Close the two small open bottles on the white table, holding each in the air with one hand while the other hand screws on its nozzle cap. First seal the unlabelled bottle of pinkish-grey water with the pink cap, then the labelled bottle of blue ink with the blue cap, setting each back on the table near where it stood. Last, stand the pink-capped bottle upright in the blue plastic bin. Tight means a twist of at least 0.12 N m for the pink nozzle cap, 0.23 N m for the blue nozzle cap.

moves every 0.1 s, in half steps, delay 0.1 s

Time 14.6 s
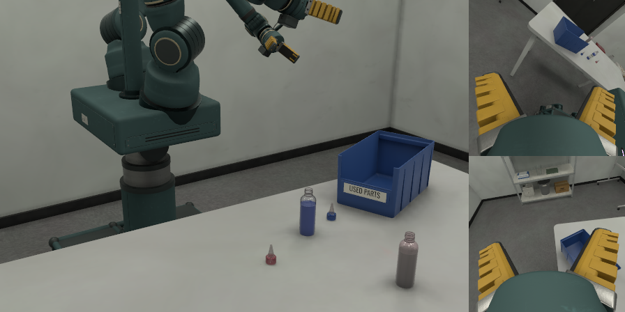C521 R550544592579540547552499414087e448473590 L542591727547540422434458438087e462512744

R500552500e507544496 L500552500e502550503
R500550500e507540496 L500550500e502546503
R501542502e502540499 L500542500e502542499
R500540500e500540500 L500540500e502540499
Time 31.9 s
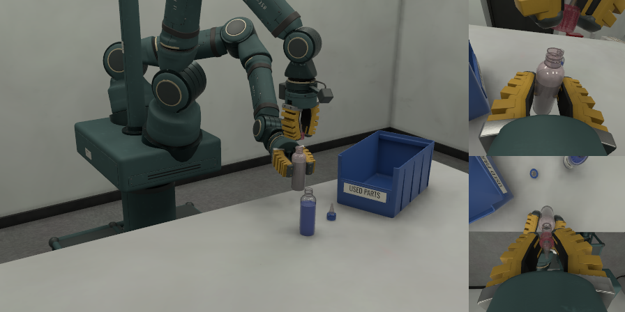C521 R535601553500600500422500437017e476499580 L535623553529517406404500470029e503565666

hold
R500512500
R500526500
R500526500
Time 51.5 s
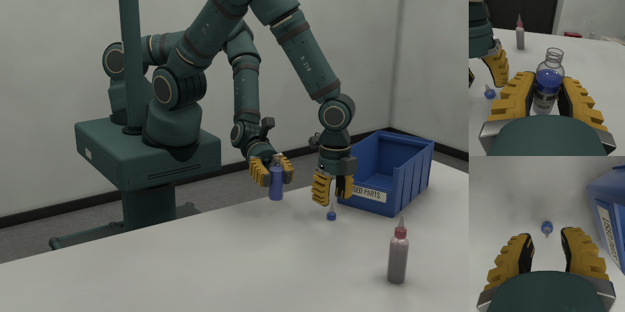C521 R553637539500600500585500553040e507520559 L521623540530518406405500469029e498561651

R500542500
R500536500
R500522500
hold
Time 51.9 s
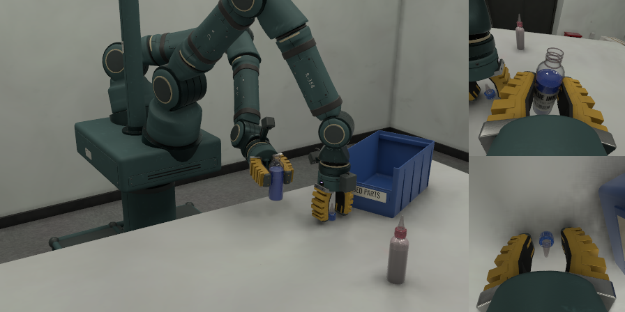C521 R553645539500600500585500553040e510525556 L521623540530518406405500469029e498561651

hold
R500498500500500500472
hold
hold
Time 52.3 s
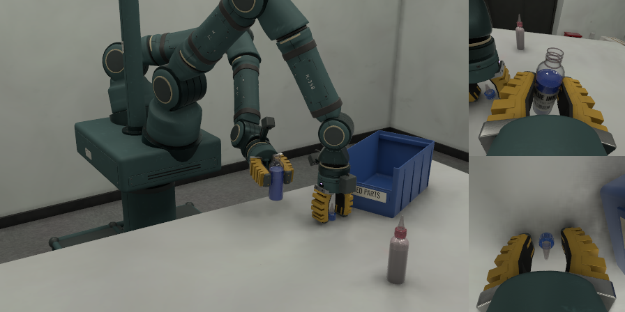C521 R553645539500600500585500553038e510525556 L521623540530517406405500469029e498561651

hold
hold
hold
hold
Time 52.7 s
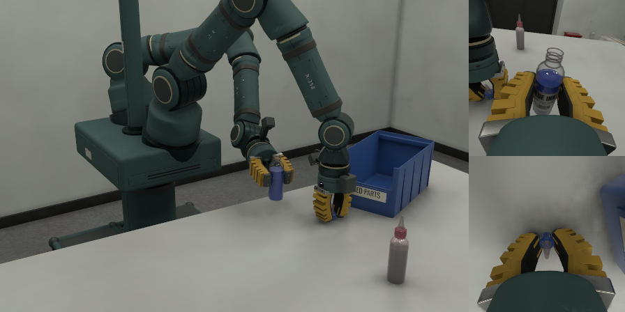C521 R553645539500600500585500553017e510525556 L521623540530517406405500469029e498561651

R500502500500500500495
hold
hold
R500478500
R500452500500494500500
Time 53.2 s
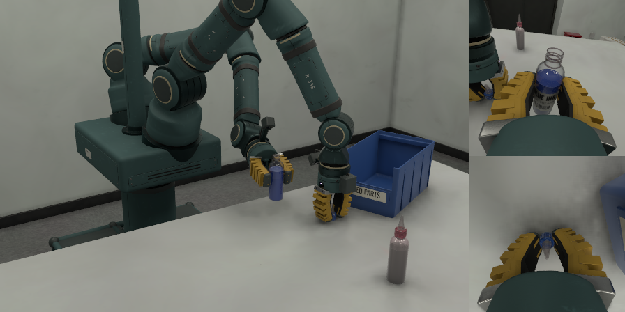C521 R553644539500600500585500553017e509524557 L521623540530518406405500469029e498561651

R496430500500462500500e458462511
R494420501500428500500
R493416500500408500500
R494418501501402502500
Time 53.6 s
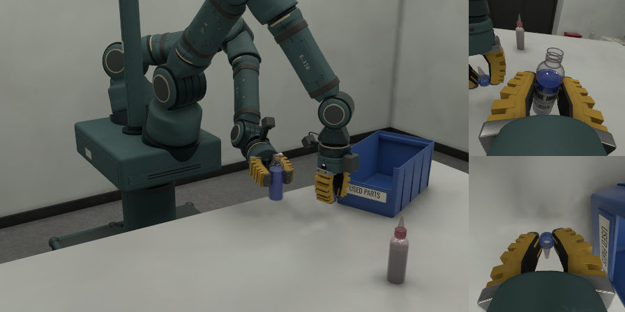C521 R552629539501600500560500580017e500515561 L521623540530517406405500469029e498561651

R493418500501396502500
R490418499500396500500
R487424501500398500500
R482430501501398502500
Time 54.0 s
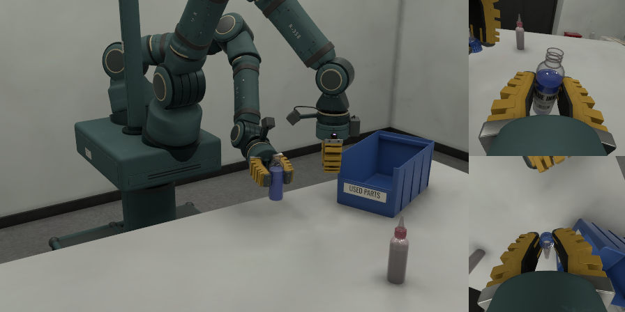C521 R550611539501600500489500599017e491507569 L521623540530517406405500469029e498561651

R472442500501396502500
R462458501500400500500
R448474502500404500500
R438486501500404500500
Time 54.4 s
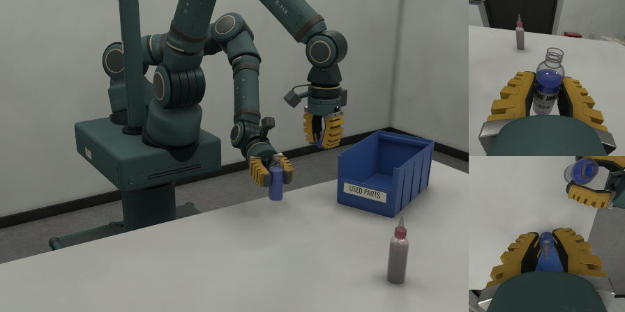C521 R543600539500600500424500565017e485501578 L521623540530517406405500469029e498561651

R427496501500404500500
R420502502500402500500e459486528
R429508501500420500500e463490516
R447516500500452500500
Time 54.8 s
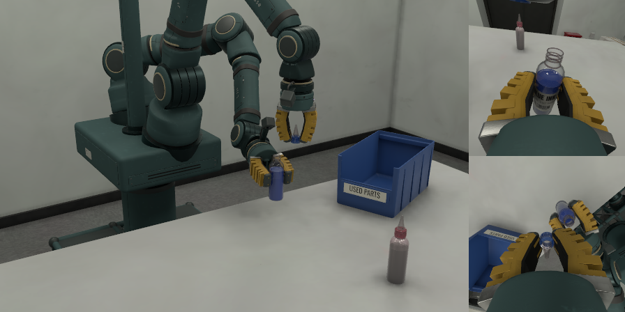C521 R527599540501600500400501500017e477498585 L521623540530517406405500469029e498561651

R466514501499476503500
R487506501
hold
hold
